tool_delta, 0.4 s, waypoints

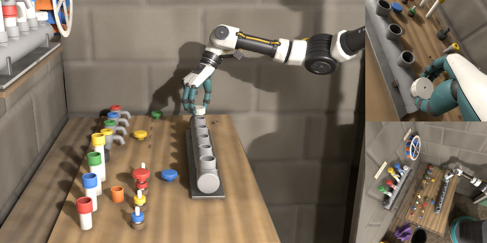R 49 443 1393, 0 100 0, -77 0 -64, 36, tips 15 21 124, 24 72 125, 6 72 125, -10 40 58, -21 40 52. Base. Camera 552, 0 33 94, 100 0 0

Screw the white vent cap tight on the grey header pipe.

R500500500499500569485t502521495i499490498m500491498r500502499l500501499 B500500500
